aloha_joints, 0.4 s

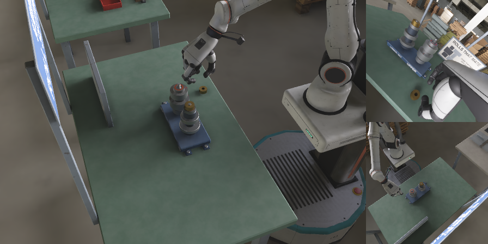R joints 44 9 120 39 47 -106, 502 -252 58, 0 0 -100, 97 22 0, 23, tips 23 35 155, 24 97 156, 8 62 105, -14 57 93, -30 56 81. Torso joints 437. Base. Camera 934 808 1111, -21 -62 -76, -94 34 -2
[0.763, 0.165, 2.096, 0.678, 0.817, -1.853, 0.17, 0.023, 0.035, 0.155, 0.024, 0.097, 0.156, 0.008, 0.062, 0.105, -0.014, 0.057, 0.093, -0.030, 0.056, 0.081, 0.437, 0.000, 0.000, 0.000]

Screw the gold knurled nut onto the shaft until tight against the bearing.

[0.780, 0.177, 2.107, 0.691, 0.808, -1.887, 0.17, 0.023, 0.036, 0.155, 0.024, 0.097, 0.156, 0.008, 0.062, 0.105, -0.015, 0.057, 0.094, -0.030, 0.056, 0.083, 0.438, 0.000, 0.000, 0.000]
